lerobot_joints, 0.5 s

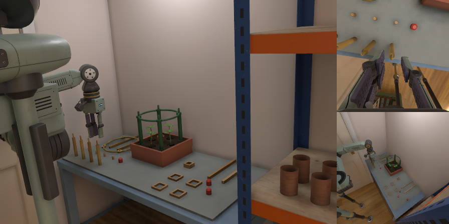R joints -83 100 74 117 74 99 146, 605 161 151, 0 0 -100, -5 -100 0, 30. Torso joints 619. Base. Camera -314 -734 543, 83 50 -25, 50 -87 -7
{"j1.pos": -83.3, "j2.pos": 99.9, "j3.pos": 74.0, "j4.pos": 117.4, "j5.pos": 73.7, "j6.pos": 99.1, "j7.pos": 145.9, "grip.pos": 25, "t1.pos": 618.8, "forward.pos": 0.0, "left.pos": 0.0, "turn_left.pos": 0.0}

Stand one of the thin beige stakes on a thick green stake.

{"j1.pos": -84.1, "j2.pos": 99.3, "j3.pos": 74.6, "j4.pos": 118.3, "j5.pos": 74.3, "j6.pos": 98.8, "j7.pos": 145.8, "grip.pos": 25, "t1.pos": 618.7, "forward.pos": -0.1, "left.pos": 0.0, "turn_left.pos": 0.0}
